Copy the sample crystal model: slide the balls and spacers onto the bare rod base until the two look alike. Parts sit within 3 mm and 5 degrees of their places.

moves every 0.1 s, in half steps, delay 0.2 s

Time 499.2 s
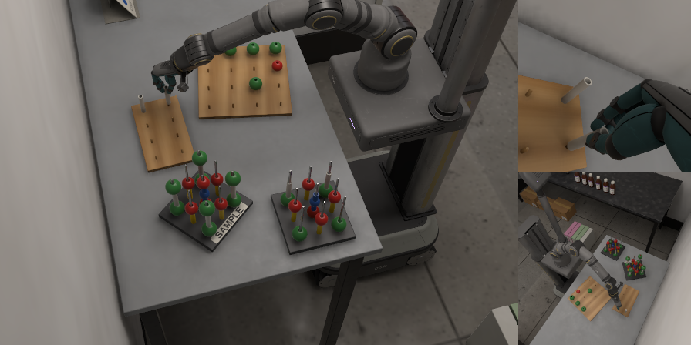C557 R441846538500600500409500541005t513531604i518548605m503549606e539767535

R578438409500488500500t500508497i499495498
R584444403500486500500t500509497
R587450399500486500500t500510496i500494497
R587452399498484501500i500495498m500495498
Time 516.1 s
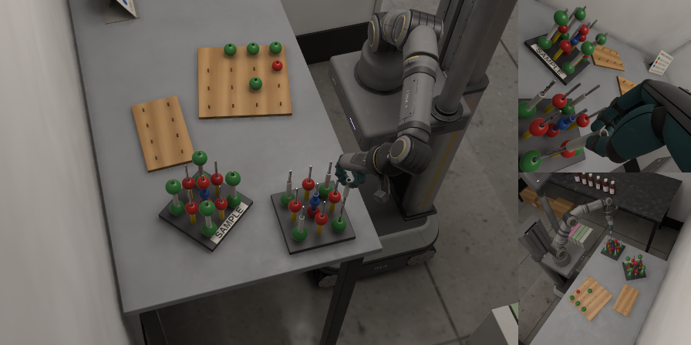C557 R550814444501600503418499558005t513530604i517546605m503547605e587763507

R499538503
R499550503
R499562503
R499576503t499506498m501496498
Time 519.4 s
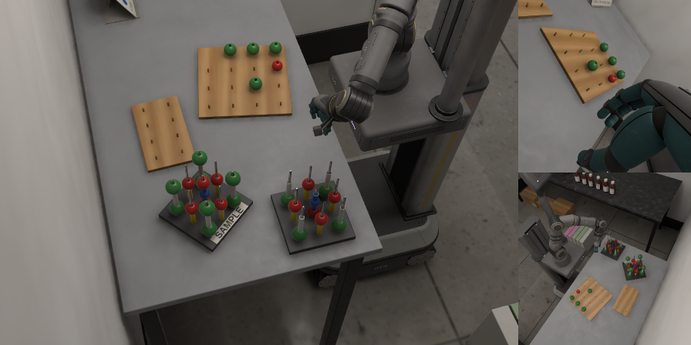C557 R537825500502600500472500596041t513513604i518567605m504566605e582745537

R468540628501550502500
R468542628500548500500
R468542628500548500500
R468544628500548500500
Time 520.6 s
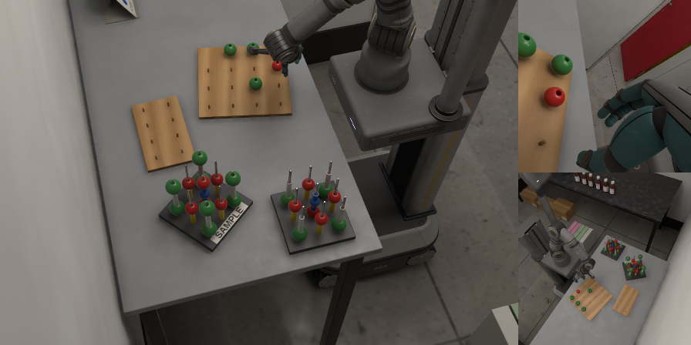C557 R522848564501600500551500586042t513512604i518567605m504566605e568748536

R490516534
hold
hold
hold
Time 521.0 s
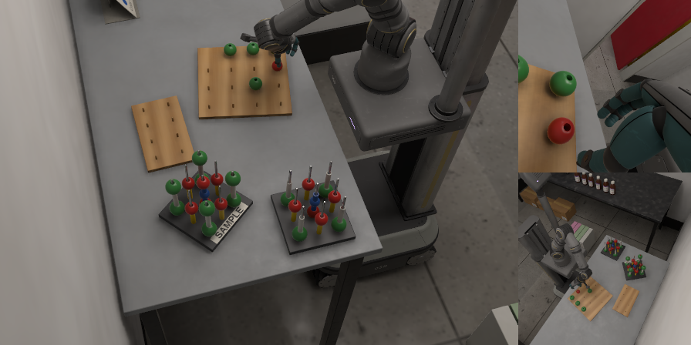C557 R520852571500600500557500582042t513512604i518567605m504566605e562751533

hold
hold
R500500500
hold
R499500498
R499500498
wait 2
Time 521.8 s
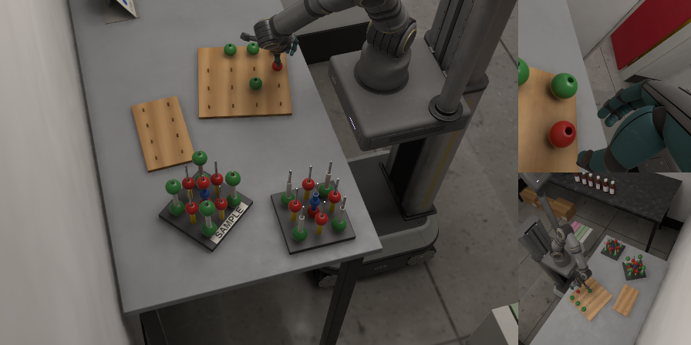C557 R520852571500600500557500582042t513512604i518567605m504566605e562751533

hold
R495508504
R488518509
R484528513
R481536512
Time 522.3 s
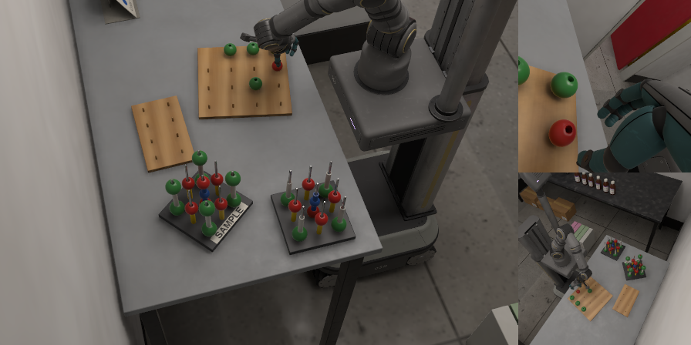C557 R519853572500600500557500582042t513512604i518567605m504566605e561752532

R481538512
R485536510t500502500i500498500m500499500
R488530509t500505500
R491522505t500503500m500498500
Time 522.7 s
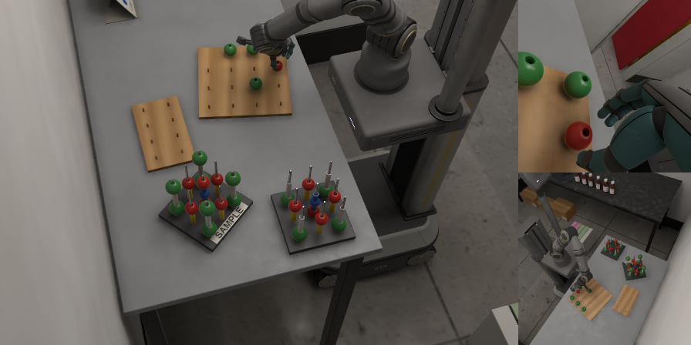C557 R517859573500600500557500582042t513512604i518567605m504566605e554757529

R495514504t500505500i500495500m500495500
Rt500504500
R498504501t500504500m500495500
Rt500504500i500496500m500495500
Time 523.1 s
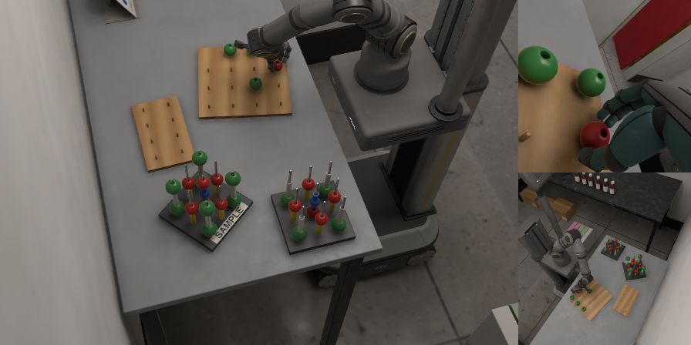C557 R515862574500600500557500582034t513517604i518563605m504563605e552759528

Rt500499500m500495500
Ri500496500m499500500
Rt500504499i499500500m500500499
R500496500t501511498i500498500m500499499
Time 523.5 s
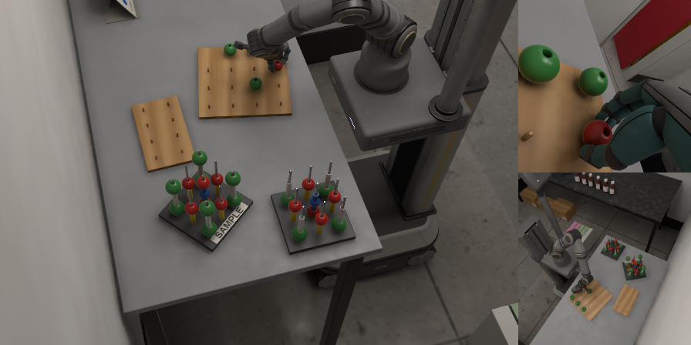C557 R515863574500600500557500582028t513518605i518559605m504558605e551759528

R500484500t501514497i500496499m500496499
R501468497t501509498i500496499m500496499
R502448484500494500500i500495499
R506436466500488500500t500508499
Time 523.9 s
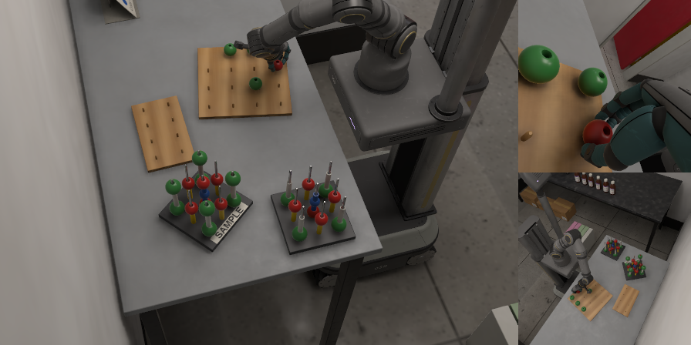C557 R515861574500600500557500582026t513521604i518559605m503559605e553758529

R511430434499476498500
R516432408499468498500t500510498i499494499m500495499
R517436390499462498500t500511498i499493499
R519440383502460499500t500513497i499492498m500494499
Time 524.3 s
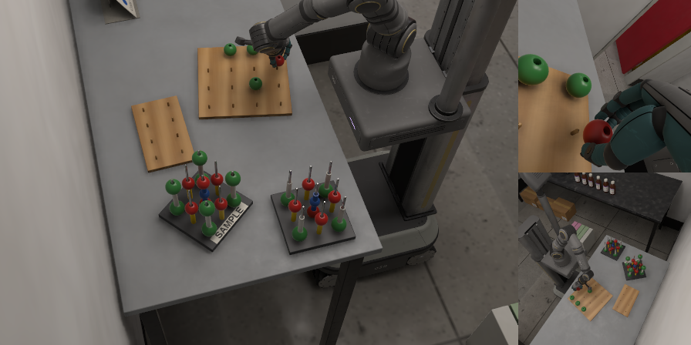C557 R517849564500600500547500588026t513521604i518559605m503559605e565750533

R520442381502458499500
R521446378500456500500
R521448378499454498500i500493498
R519450379499454498500
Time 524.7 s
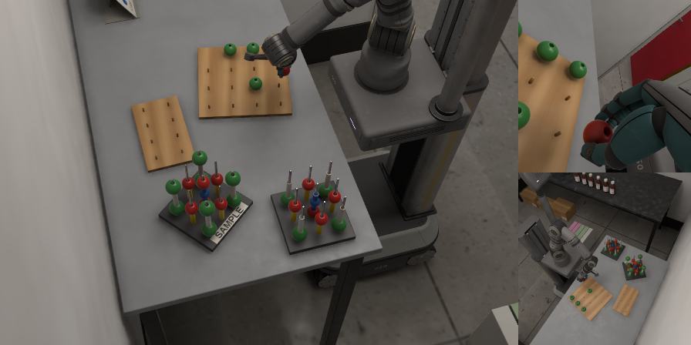C557 R520841547500600501528500596025t513521604i517558605m503558605e575745540

R519454379499454498500
R520456381500454500500
R520458381500454500500
R518460381499454498500
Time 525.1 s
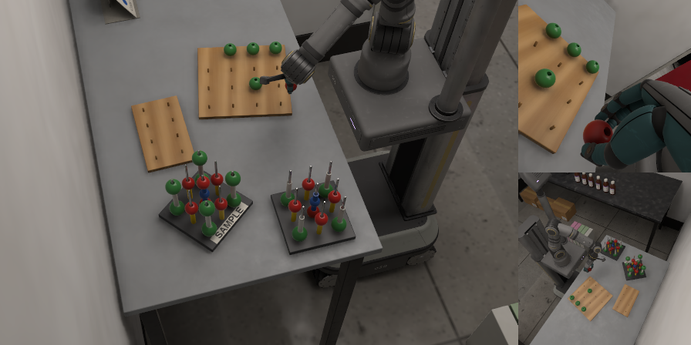C557 R523832526500600500501500600025t513521605i518558605m503558605e579745541

R520464381499454498500
R519466379499454498500
R521468378498454501500
R520468376498454501500
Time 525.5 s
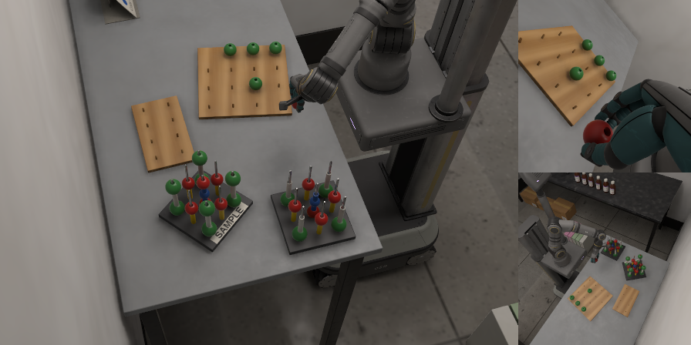C557 R527825503500600501470499595025t513521605i518558605m503558605e580746536

R522472374497454499500
R520478370499454498500
R520486370499456498500
R521492372498458501500
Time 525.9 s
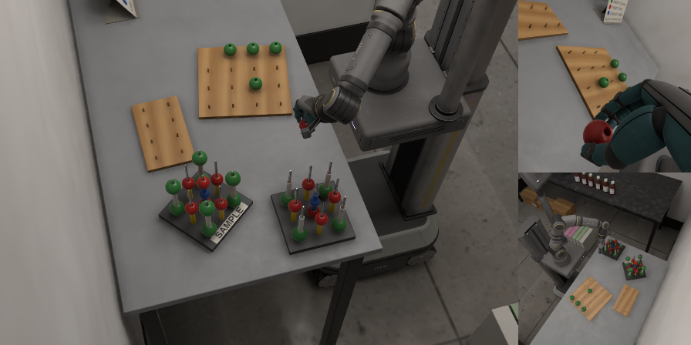C557 R531820481500600500446500584025t513521605i518558605m503558605e582749527

R518502381498464501500e513540433
R516510397498470501500
R512516420498478501500
R507516446498484501500
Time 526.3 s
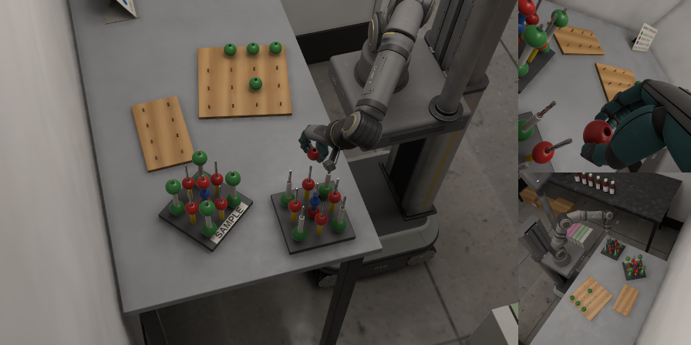C557 R534820460500600501428500570025t513521605i518558605m503558605e583756515

R504512471
Rt499508498i500496499m501496498
hold
hold
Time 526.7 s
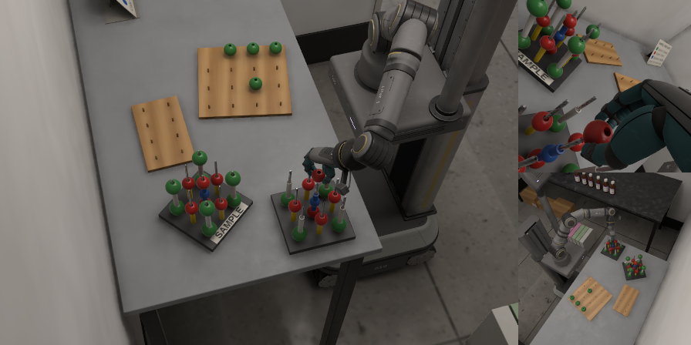C557 R536822453500600500424499565025t513521605i518558605m503558605e584759510

Rm500496499
hold
hold
hold
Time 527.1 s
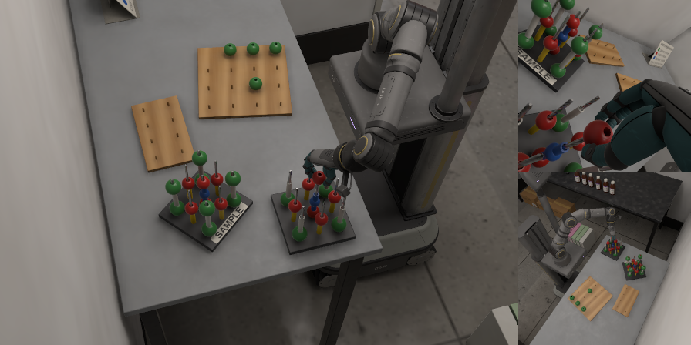C557 R536822453500600500424500565026t512520604i518558605m503558605e584759510

R497498503
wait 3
R496502501497498499500
R496506500
R496512501497498497500
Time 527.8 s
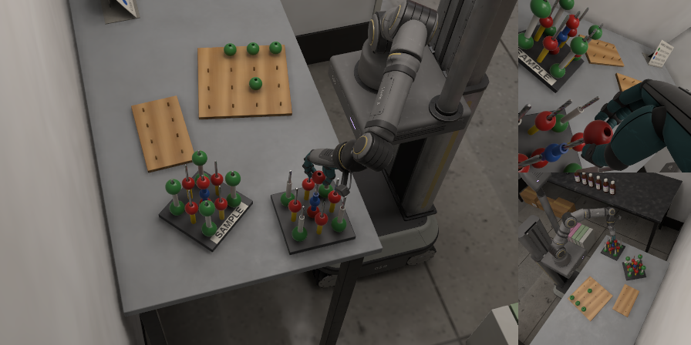C557 R535822453500600499423500564026t512520604i518558605m503559605e584759510

R498518501t501509498
R498524501
R499528503
R499540503
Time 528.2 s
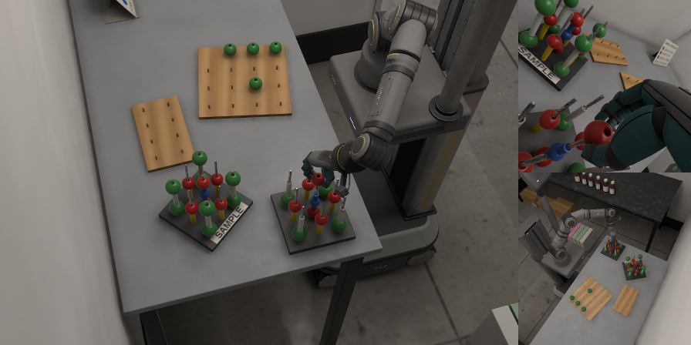C557 R535825453501600498423502564026t512520604i518559605m503559605e583759510

R499548503
R499550503
R496542501
R496526501
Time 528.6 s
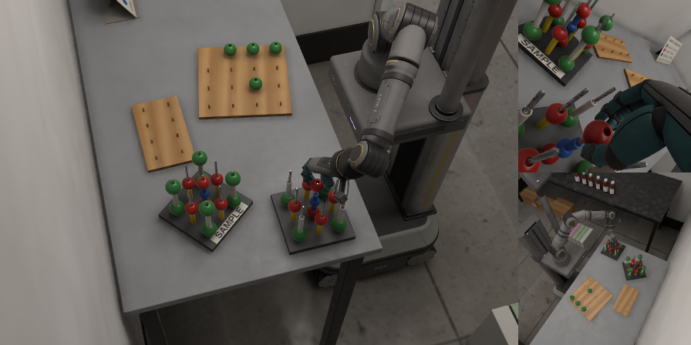C557 R535832453501600499423502564026t513520604i518559605m503558605e584761509

hold
hold
R499500503
hold
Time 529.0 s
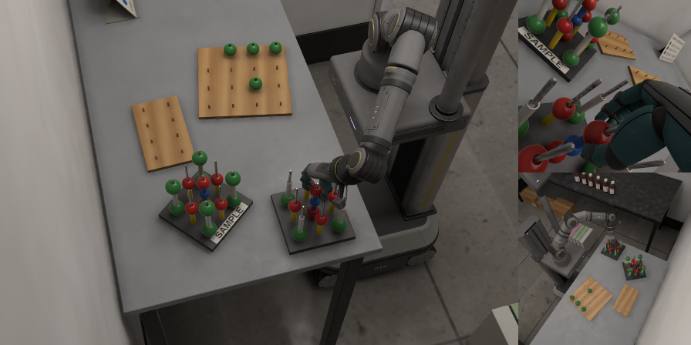C557 R535836453501600498423502564026t513520604i518558605m503558605e583762508

hold
R498498501t500505499i500498500m500498499
R498494501t499500500i500499500m500499500
R499480503t500499500i500501500m500501500
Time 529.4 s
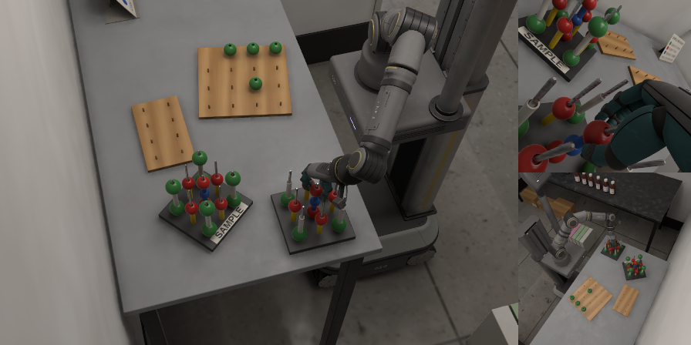C557 R535836453501600498423502564027t513520604i518559605m503559605e583762508

R498462505t500498500i500502500m500502500
R492440523t500498500i500503500m500503500
R484428547500502500500t500497500i500503500m500503500
R476436582500506500500m500503500
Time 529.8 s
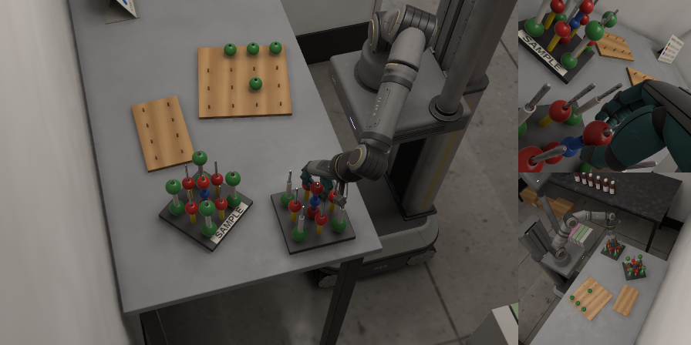C557 R535829454501600498423502564031t512517605i518561605m503561605e583760510

R467454609500512500500
R461480627500516500500i500501500
R460498634503520501500t500498500i500503500m500502500
R460512636503522501500t500494500i500506500m500506500
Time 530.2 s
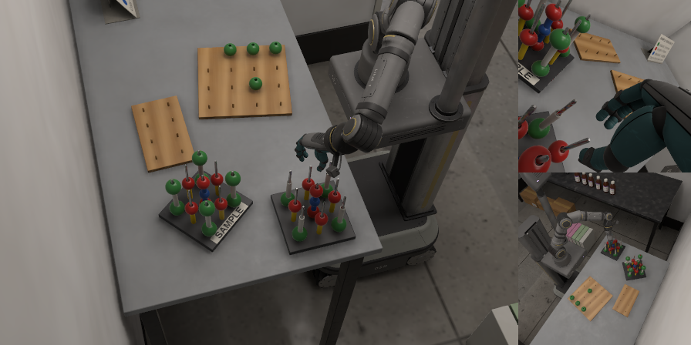C557 R530822469501600498426502568035t512515605i518563605m503563605e583751523

R460520636503524501500i500506500
R460526636502524499500
R460532634502526499500
R460536634502526499500
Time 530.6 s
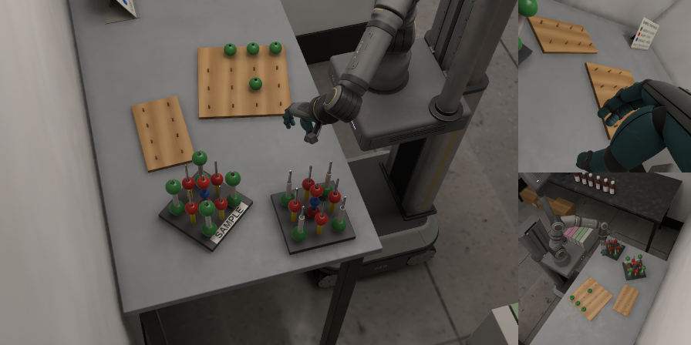C557 R524825492500600498436501577046t512510605i518569605m503569605e581746535

R461538631502526499500
R461542631502526499500
R462544629502526499500
R462548629502524499500
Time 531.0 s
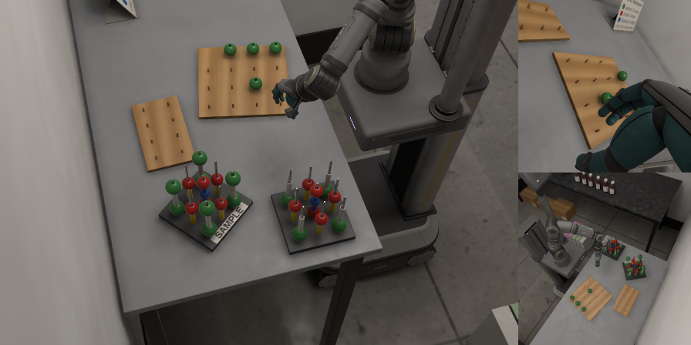C557 R517831514500600499449501586047t512510605i518569605m503569605e579744543

R463550626500524500500
R463554626501524502500
R464554623501522502500
R467554614503520501500e471514458
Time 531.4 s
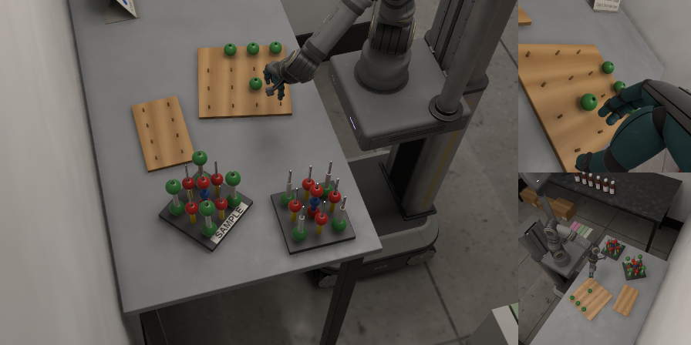C557 R510841539500600499463501593047t512510605i518569605m503569605e577744544

R471550601502518499500
R477542578
R481532557501508502500
R489518532
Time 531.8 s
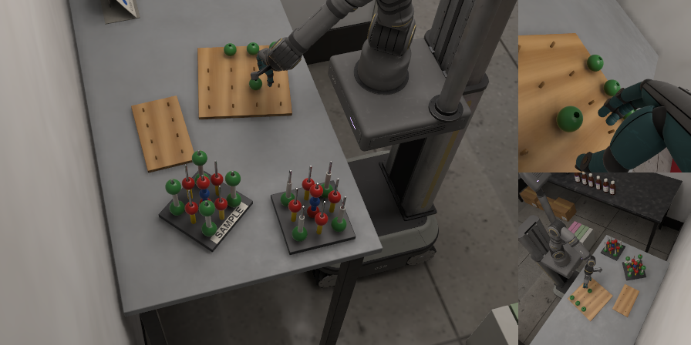C557 R506849554501600500472500596047t512510605i518569605m503569605e571747537

hold
R497502503500502500500
hold
hold
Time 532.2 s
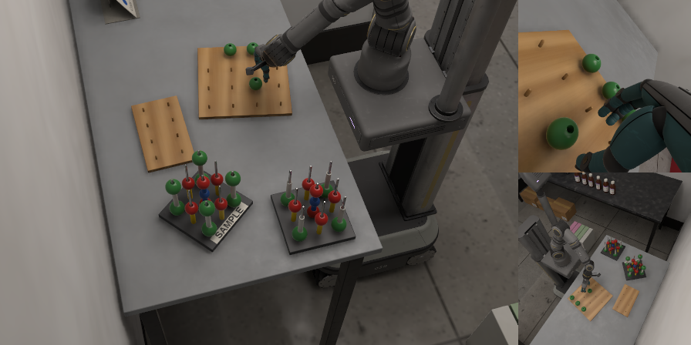C557 R505851558500600500474500597047t512510605i518569605m503569605e569748535

hold
R491512499
R483524496
R476538492
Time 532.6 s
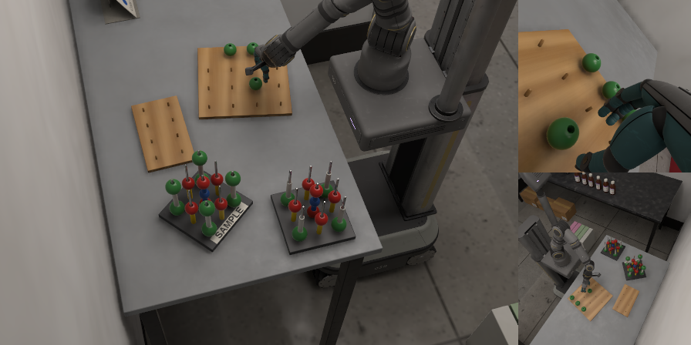C557 R505852558500600500474500597047t512510605i518569605m503569605e569748534

R476546492t501501500
R478544493i500498500m500499500
R486536497t500504500i500497500m500497500
R491522499t500505500i500495500m500495500
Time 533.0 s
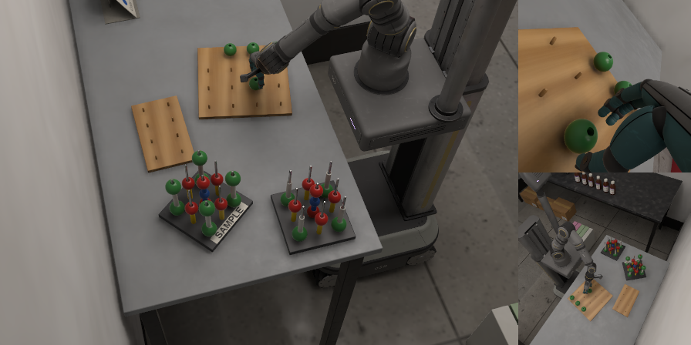C557 R501859556500600500474500597046t513510605i518569605m503569605e562754527

R496512500t500505500i500495500m500495500
Rt500504500i500495500m500495500
Rt500504500i500496500m500495500
Rt500504500i500496500m500495500
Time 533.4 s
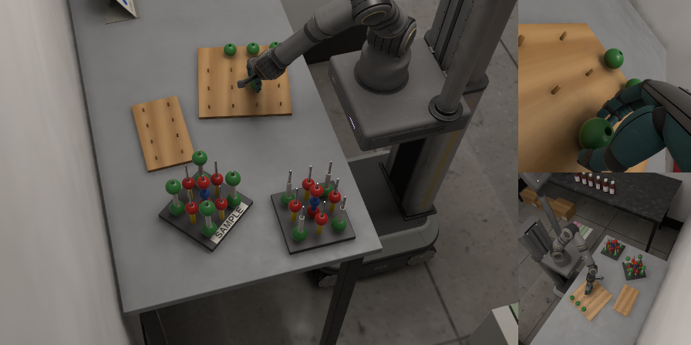C557 R500862556500600500474500597035t513515605i518563605m503563605e560756525

Rt500499500i500501500m501500500
Rt500505499i500498500m500499499
R500496500t501511498i499495499m500497499
R500484500t501514497i499492499m500495499
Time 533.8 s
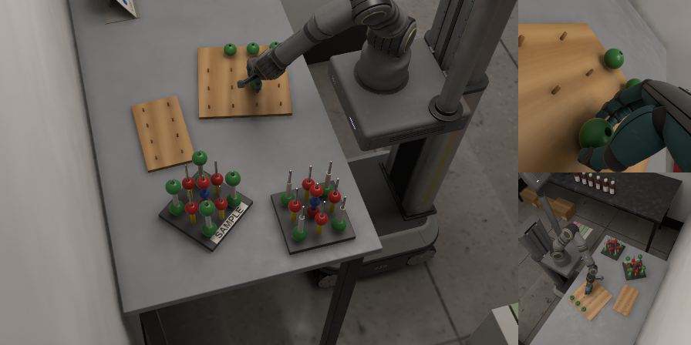C557 R500862556500600500474500597035t513515605i518562605m504562605e560756525

R499466498
R504446483500496500500t501513497i500491498m500494498
R508430460500492500500
R515426428500486500500
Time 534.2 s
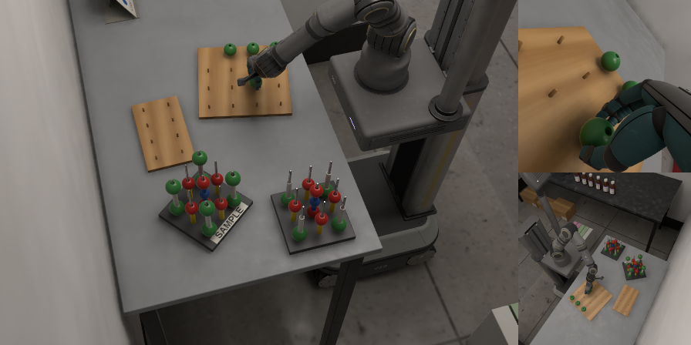C557 R500856554500600500473500596031t513518604i518561605m503561605e563753527

R521428404500482500500t500513497
R524436385500478500500
R526440378500476500500
R527444376499476498500
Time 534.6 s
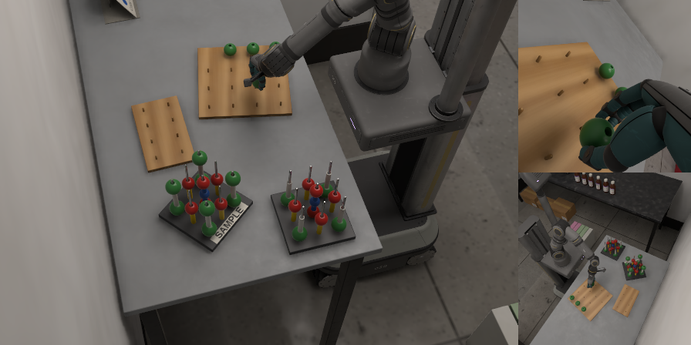C557 R503845541499600500464500593031t513517604i518561605m503561605e572747535

R528446373499476498500
R527450371499474498500
R527452371500474500500
R527454371500474500500
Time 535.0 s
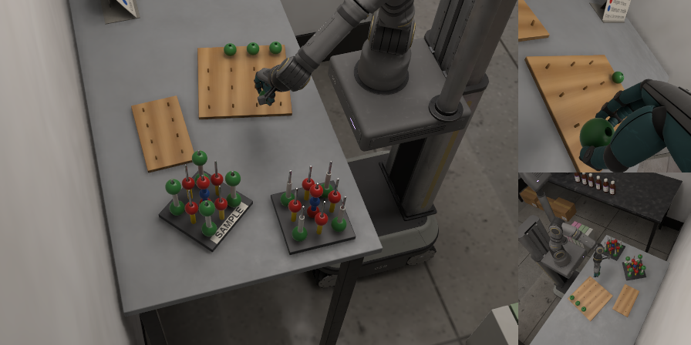C557 R508835519500600500451500587031t513517604i518560605m503561605e577746536

R527456371500474500500
R528460369499474498500
R528462369499474498500
R528466369499476498500
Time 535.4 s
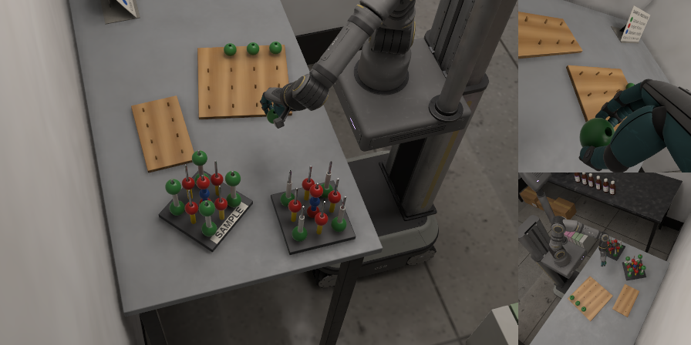C557 R513827494500600500437500578031t513517604i518560605m503561605e578748531

R528470369500476500500
R526476378498478501500
R524482390498482501500
R519488415497486499500
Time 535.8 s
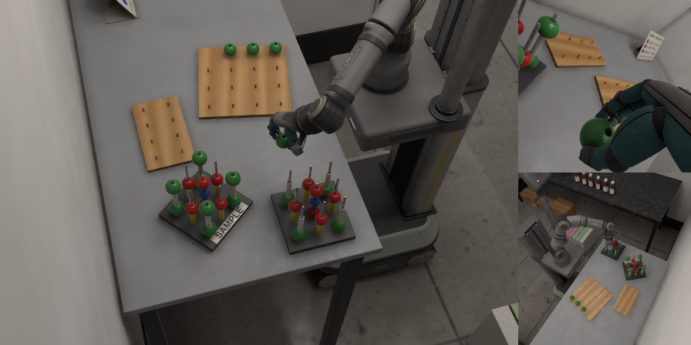C557 R517822474500600501428499569031t513517604i518560605m503561605e579752521

R513494439
R506498466
R501498487500498500500
hold
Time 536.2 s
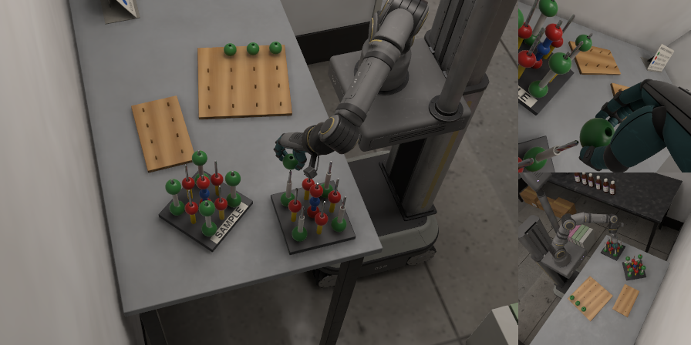C557 R520821462500600500424500565031t513517604i518560605m503561605e578757514

hold
hold
R497500503493500498500
R495500504489500498500
R496506506
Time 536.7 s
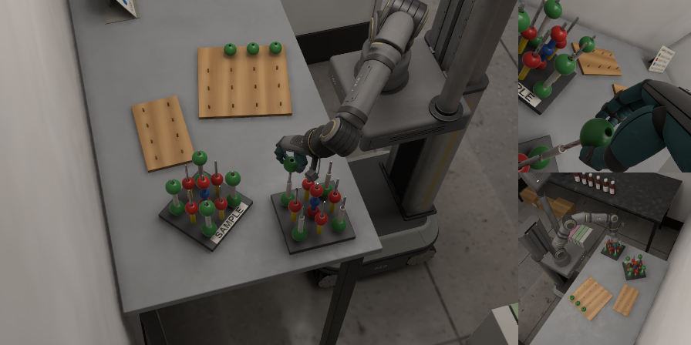C557 R520821461500600500423500564031t513517604i518560605m503561605e578757514

R497512503
R499518503
R498520501
R499526503
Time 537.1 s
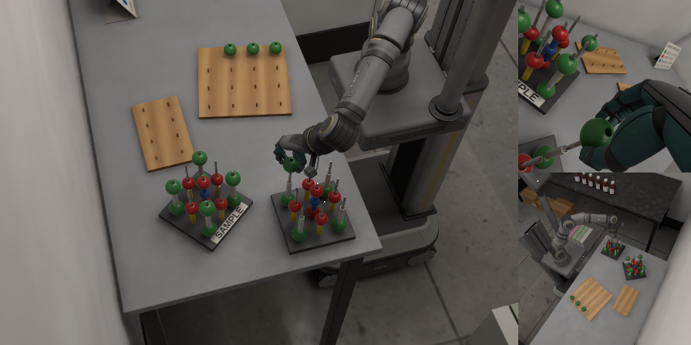C557 R520822461501600495423504564031t513517604i518560605m503561605e578756515

R499532503
R499544503
R499550503
R499546503e505512485
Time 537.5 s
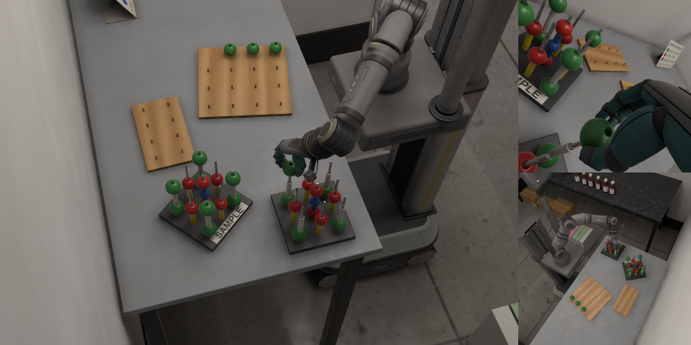C557 R520828461501600496423504564031t513517604i518560605m503561605e578757514

R499536503
R499522503
hold
hold
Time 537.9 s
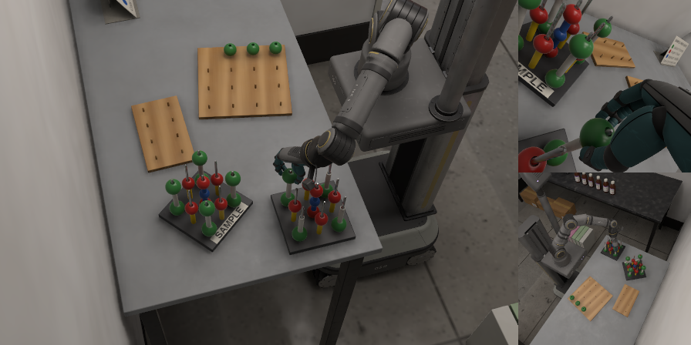C557 R520835462501600496424504564031t513517604i518560605m503561605e579759512

hold
R499498503t500511498i500494499m501497500
R498494501t500504500i500498500m500499500
R499482503t500499500i500501500m500501500
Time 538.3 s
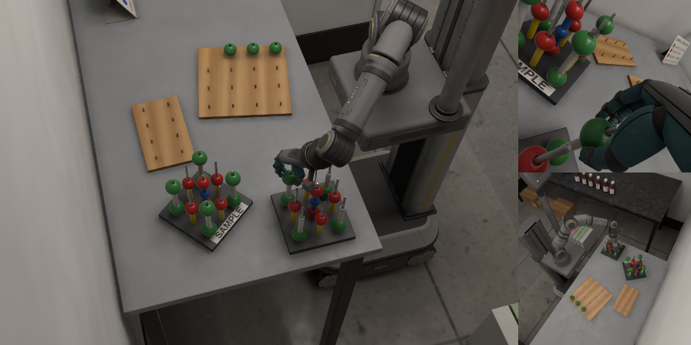C557 R520836461501600495423504564031t513517604i518560605m503561605e579759512

R498468505t500499500i500501500
R496450523t500498500i500502500m500502500
R491442549t500498500i500503500m500503500
R487452582500508500500t500497500i500504500m500504500
